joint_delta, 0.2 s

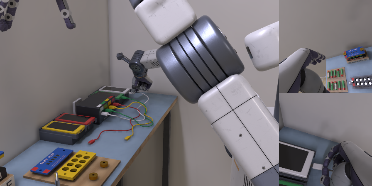R joints -7 114 -32 59 93 -54 102, 332 -891 836, 29 -15 -95, -51 -86 -2, 0, tips 17 39 106, 20 54 108, 7 45 63, -10 43 56, -22 41 51. L joints 143 -14 -85 20 94 -105 35, 528 -49 1260, 0 0 -100, -100 0 0, 96, tips 15 12 123, 21 -106 124, 4 -106 125, -13 -107 122, -28 -104 102. Torso joints 466. Base. Camera 364 593 1337, -3 -95 -32, -100 4 0

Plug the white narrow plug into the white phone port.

R522508472520495512516500t501507497i501492495m500500500r500500501l500500500 L500501500502500500501500 B500500500
